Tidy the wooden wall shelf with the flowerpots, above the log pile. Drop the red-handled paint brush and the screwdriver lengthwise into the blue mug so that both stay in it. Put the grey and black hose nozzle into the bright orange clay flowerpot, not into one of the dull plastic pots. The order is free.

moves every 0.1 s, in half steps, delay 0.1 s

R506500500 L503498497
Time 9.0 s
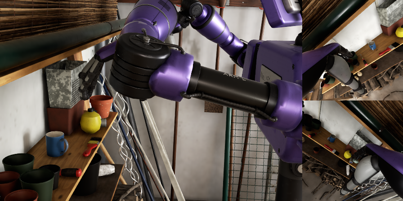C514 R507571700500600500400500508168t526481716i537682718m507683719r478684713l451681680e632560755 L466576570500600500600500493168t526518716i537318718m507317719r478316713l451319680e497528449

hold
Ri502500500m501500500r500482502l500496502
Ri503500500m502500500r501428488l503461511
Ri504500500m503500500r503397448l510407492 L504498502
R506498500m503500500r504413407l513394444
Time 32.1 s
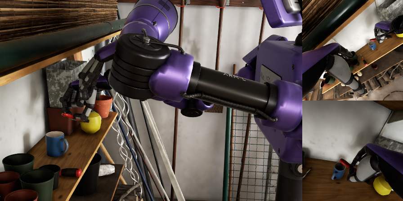C514 R410620644462589475413475543000t530564695i531602698m511579610r482575598l461574589e559621711 L466576570500600500600500493168t526518716i537318718m507317719r478316713l451319680e497528449

R484454484474518519500
R487458485474518519500
R486458486474518519500
R486462486474518519500e488536455
R484466484474518519500e489538449
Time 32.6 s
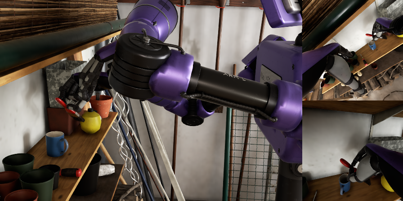C514 R404608639442572462427474563000t530564695i531602698m511579610r482575598l461574589e559630704 L466576570500600500600500493168t526518716i537318718m507317719r478316713l451319680e497528449

R487470485477518519500e488542442
R487472485475520521500e489546434
R487476485474520519500
R487480482474520519500
R489484483475520521500
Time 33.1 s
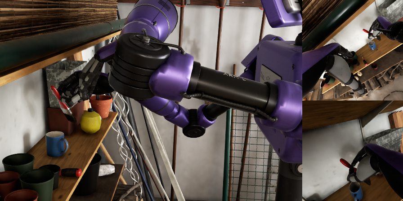C514 R398599636425551458443481580000t530564695i531602698m511579610r482575598l461574589e559642689 L466575570500600500600500493168t526518716i537318718m507317719r478316713l451319680e497528449

R489490483475520521500
R489494483474520519500
R489498483474520519500e497542409
R490504482475520521500e499538409
R493510482477520519500
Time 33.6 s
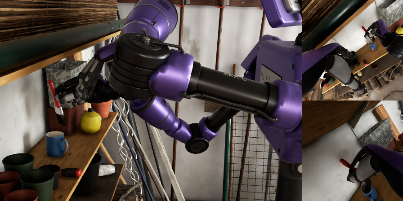C514 R394596632411527463460493591000t530564695i531601698m511579610r482575598l461574589e561655669 L466575570500600500600500493168t526518716i537318718m507317719r478316713l451319680e497528449

R496514485480516517500e501528421
R497518487485512510500e497514450
R499514493491508508500e492502472
R502508496e488496486
Re486494493
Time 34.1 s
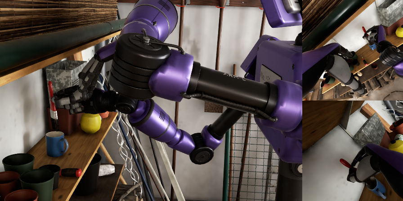C514 R392599630406514470469500595000t530564695i531601698m511579610r482575598l461574589e564661658 L466576570500600500600500493168t526518716i537318718m507317719r478316713l451319680e497528449

hold
R503496500499500498500
R503496500
hold
R503510497501500502500
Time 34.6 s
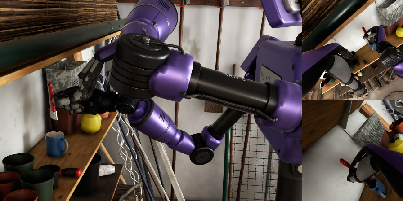C514 R392599630406514470469501595000t530564695i531601698m511579610r482575598l461574589e564661658 L466576570500600500600500493168t526518716i537318718m507317719r478316713l451319680e497528449

R503534497503500503500e509506495
R500558497501500504500e520514493
R499570498e521514490
R497572497e513508503
R497562500e505502506
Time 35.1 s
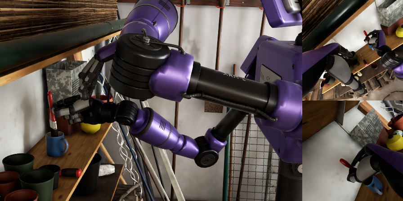C514 R391614630406512470469499595000t530564695i531601698m511579610r482575598l461574589e571665658 L466576570500600500600500493168t526518716i537318718m507317719r478316713l451319680e497528449

R498552501t501513496i503484492
R500540497e496498493
R503526497e491496495
hold
R503500500
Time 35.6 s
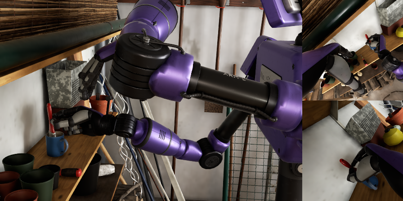C514 R391624629405512470469499595000t530564696i531601698m511579610r482575598l461574589e574666659 L466576570500600500600500493168t526518716i537318718m507317719r478316713l451319680e497528449

hold
hold
hold
Rt501510497i502488494
Rt500503499i501496498
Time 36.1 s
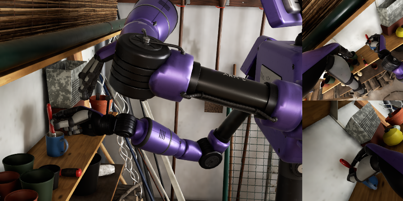C514 R391624629406512470469500595000t530564696i531601698m511579610r482575598l461574589e574666659 L466576570500600500600500493168t526518716i537318718m507317719r478316713l451319680e497528449

Rt500499500i500501500
Rt500498500i500502500
Rt500496500i499504500
Rt500495500i499504500
Rt500489501i499510500m500498509r500497507l501496504
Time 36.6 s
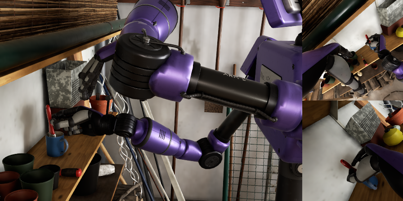C514 R391623629406512470469500595006t530560696i530605698m511579610r482575598l461574589e574666659 L466576570500600500600500493168t526518716i537318718m507317719r478316713l451319680e497528449

Rt500491500m500499510r500498506l501498505
Rm500499510r500497512l501498507
Rm500500510r500499507l500499505
Rm500499509r500500506l501496506
Rm500500504r500500504l502497505
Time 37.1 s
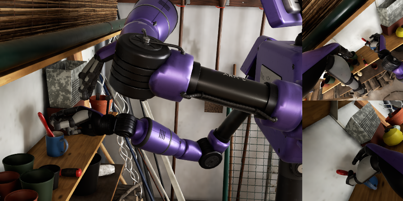C514 R391624629406512470469500595019t530551696i530614698m511577626r483572610l461569598e574666659 L466576570500600500600500493168t526518716i537318718m507317719r478316713l451319680e497528449

R506496500m500500503l502498505
R525492505m500500502r500499503l501500503
R547486513r500499502l500501502
R565482516r500499502l500501502e525506521
R571482513e529506525
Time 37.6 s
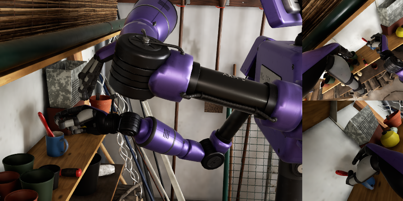C514 R399622632406513470470500595018t530551696i530614698m511576629r483571615l462568604e580668662 L466576570500600500600500493168t526518716i537318718m507317719r478316713l451319680e497528449

R560486510e523506518
R542492507e513504510
R523494502e500498503
hold
hold
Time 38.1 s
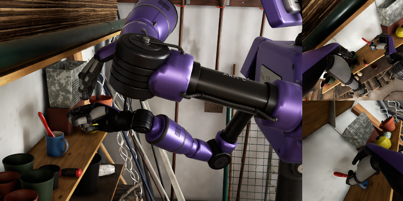C514 R409620633406513470469500595018t530551696i530614698m511576629r483571615l462568604e586670666 L466575570500600500600500493168t526518716i537318718m507317719r478316713l451319680e497528449

hold
hold
hold
R503496500
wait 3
R489492496505494496500t499497500i499502500
R474488493509486489500
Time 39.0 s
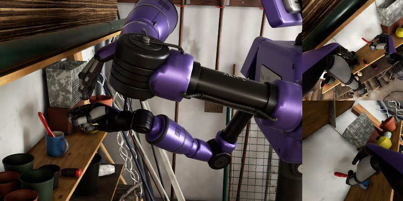C514 R408620633406514468468499595019t530550696i529614698m511576629r483571615l462568604e585669667 L466575570500600500600500493168t526518716i537318718m507317719r478316713l451319680e497528449

R461486491514480483500
R456490488516476479500i500501500e425432576
R457490486519472479500
R460492487519472479500
R466498487519472479500
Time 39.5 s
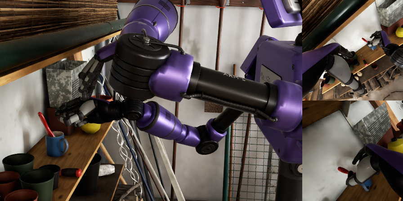C514 R396619628418534453448493585023t529548696i529616698m511577629r483571615l462568604e571654684 L466576570500600500600500493168t526518716i537318718m507317719r478316713l451319680e497528449

R467502486517476480500
R472508485511482485500
R475512482506490492500t500504500i500496500e456464500
R476514481503496497500t500504499i500497499r500500499l501500499e463482481
R479512481t500504500i500497500r499500500l501500500
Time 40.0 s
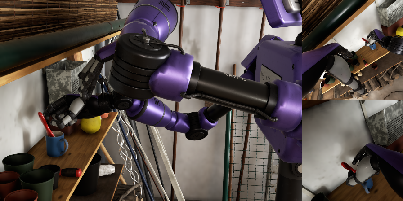C514 R388623623430547446436492577019t529551696i529614698m511576629r483571615l463568604e561642691 L466576570500600500600500493168t526518716i537318718m507317719r478316713l451319680e497528449

R488510486t501503499i501497499r500500499l501500499
Rt501505499i501494498m500500495r500501495l500501496
Rt500499500i500498500m499500500r500500501l500501500
R504496502500500500500t500502499i500496499m500500498r500500498l500501499
Rt499504501i500495501m500500504r500499503l501499503
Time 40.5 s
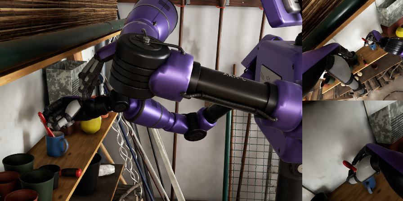C514 R386624621430547446436492577014t529553695i530610697m511576627r483571614l462569603e560643689 L466575570500600500600500493168t526518716i537318718m507317719r478316713l451319680e497528449

R502498499t500510501i501489501
Rt500510501i501490501r500500502
Rt500499499i500499499m499500500
Rt500499498i500500497m500500497r500501497l500501497
Rt501503498i501496497m500500495r500501496
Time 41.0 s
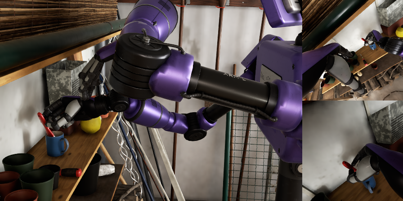C514 R386624621430547446436492577006t529558695i531604698m511576629r483570615l463568604e560643689 L466575570500600500600500493168t526518716i537318718m507317719r478316713l451319680e497528449

Rm500500495r500501495l500501496
hold
Rm500500498l501500498
hold
hold
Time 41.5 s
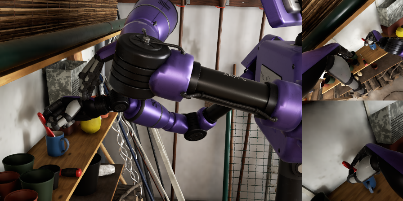C514 R386624621430547446436492577004t530559696i531603697m511576623r483571610l463569599e560643689 L466575570500600500600500493168t526518716i537318718m507317719r478316713l451319680e497528449

R504496502500504503500
R504490505497512505500
R505488506492518509500
R505488506492524512500t500504499i500496499m500500499r500500498l500501499
R508492506492528515500t500505498m500500498l500501498
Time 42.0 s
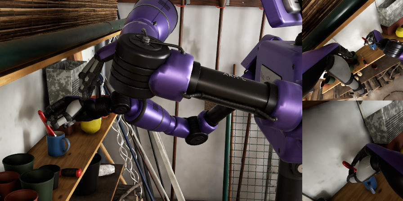C514 R386622624422541453446492584004t530560695i531603698m511576623r483571610l463569599e561649681 L466575570500600500600500493168t526518716i537318718m507317719r478316713l451319680e497528449

R508494506490530516500t500506498i500495498m500500497r499501497e497540416
R509496508490530516500t501506498i501494497l501500498
R511496507490530516500i501493497m500500498r500501498
R512498505490530513500t500506498i501492497m500501498r500501498l501500498
R511498504490530513500t500507498m500501498r500501498e484510428
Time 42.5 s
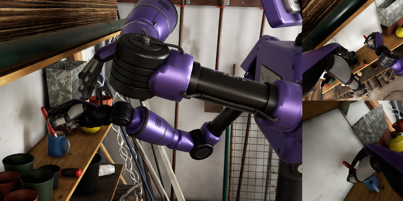C514 R388621627407526472470495595002t530561695i531603698m511577619r483572606l463570596e564660662 L466576570500600500600500493168t526518716i537318718m507317719r478316713l451319680e497528449

R511502504490530513500i502491496m500500498l500501498e474496451
R511504504490530516500t501508498i502490495m500500498r500501498e474494451
R511504501492524512500e478498446
R510504499494518508500t501509497i502488494m500501498r499501498l501500498e481498453
R507506499495510504500
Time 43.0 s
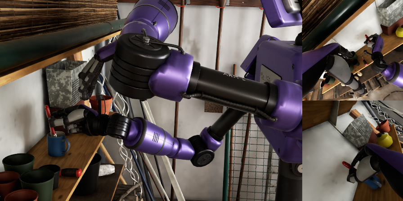C514 R390621630401513493493500600002t530562695i531603699m512577617r483573604l462571594e563661651 L466576569500600500600500493168t526518716i537318718m507317719r478316713l451319680e497528449

Rt500510497i502487494m500500498r499501498l501501498
hold
Rt500511497i503486493m500500498r500501498
Rt500510497i503487493m500501498l500500499
Rt500504499i501494497m500500499r500500499
Rt499499500i499500500m500500501r500500501l500500501
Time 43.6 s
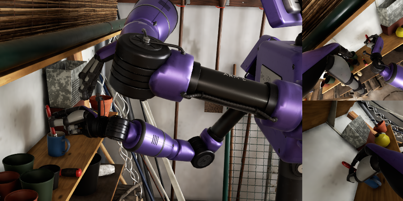C514 R390621630401513495495501600002t531563695i531603699m512578613r482574601l462572592e562661650 L466576570500600500600500493168t526518716i537318718m507317719r478316713l451319680e497528449

Rt499498500i499502500
Rt499497500i499503500
Rt500490500i499510499m500498505r500499503l501498504
Rt499489501i499510499m500497507r500496506l501498506
Ri499507499m499500510r500497507l500500505
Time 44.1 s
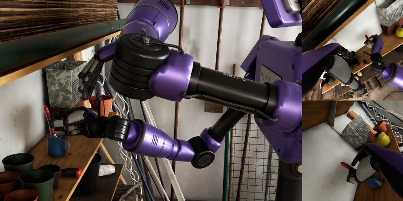C514 R390622630401513494495501600011t530556695i530609698m512576617r483573604l462571595e563661650 L466576570500600500600500493168t526518716i537318718m507317719r478316713l451319680e497528449

Rt499497501m499501510r500497506l500501505
Rr500500504l501500503
Rr500500504l501500503
Rm500500502r500500503l501499502
Rm500500502r500500503
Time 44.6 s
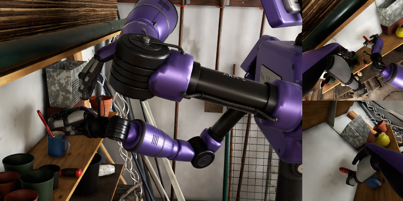C514 R390622630401513494495501600019t529551696i529614698m511576628r483570613l462571602e563661650 L466576570500600500600500493168t526518716i537318718m507317719r478316713l451319680e497528449

R520494499l501499501
R543490501r500501502l501499501
R564488501l501499501
R574486501l500499501e527514511
R567492499l500499501e523510512
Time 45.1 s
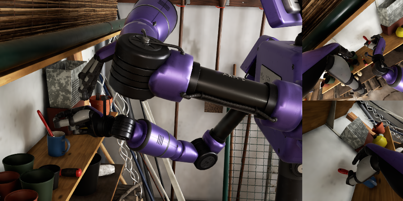C514 R400620630401514494494501600018t529551696i529614698m511576629r483570616l463569604e570666652 L466575570500600500600500493168t526518716i537318718m507317719r478316713l451319680e497528449

R550494500
R527496498
R512498498
hold
hold
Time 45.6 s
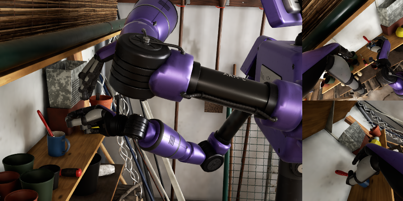C514 R409620630401513494494501600018t529551696i529614698m511576629r483571616l462568604e574668653 L466576570500600500600500493168t526518716i537318718m507317719r478316713l451319680e497528449

Ri500500501
Rt500493508i498510510
Rt499472520i496534521
Rt498447521i496548519
Rt498441511i500551508
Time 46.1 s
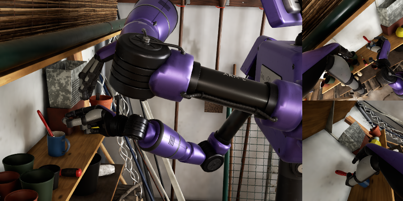C514 R408620630401513494494501600064t528523716i525649719m511576630r483571616l462568604e574668653 L466576570500600500600500493168t526518716i537318718m507317719r478316713l451319680e497528449

Ri502529500
Ri502513498
Rt499494498i500505498
hold
Rt500504501i500498501
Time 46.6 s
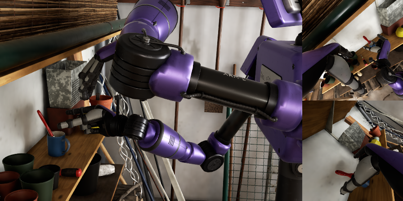C514 R408619630401513494495501600119t526482716i526677719m511576630r483571616l462568604e574668653 L466576570500600500600500493168t526518716i537318718m507317719r478316713l451319680e497528449

R503498500506496500500t500516502i500491501
R504498502513490500500t500518502i500489500
R503498503521482500500i500489500
R503500503525478502500t500510499i500491499e510482583
R503502500528476502500t500510500i500489500
